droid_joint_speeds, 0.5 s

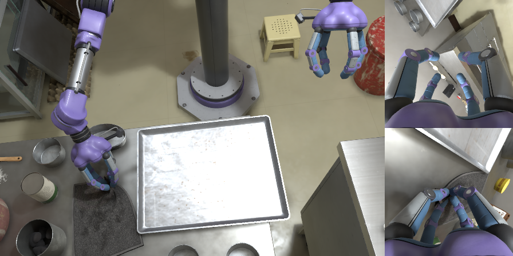R joints 37 27 41 64 -62 17, 777 -538 25, 57 15 -81, 73 -54 42, 10, tips 0 -12 180, 15 0 180, 0 17 180, -19 3 179. L joints 21 -2 109 42 -105 37, 713 202 285, 68 -18 -71, -73 -10 -68, 70, tips 0 44 179, 44 0 179, 0 -45 179, -45 0 179. Camera 1230 -235 1094, -48 1 -88, 20 97 -10

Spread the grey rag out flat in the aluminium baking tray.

[-0.02, 0.01, 0.02, 0.01, 0.01, 0.00, 1.00, 0.000, -0.001, 0.000, -0.019, 0.000, 0.003, 0.001, -0.006, 0.000, 0.000, 0.001, 0.001, 0.00, 0.00, 0.00, 0.00, 0.00, 0.00, 0.64, 0.000, 0.000, 0.000, 0.000, 0.000, 0.000, 0.000, 0.000, 0.000, 0.000, 0.000, 0.000]
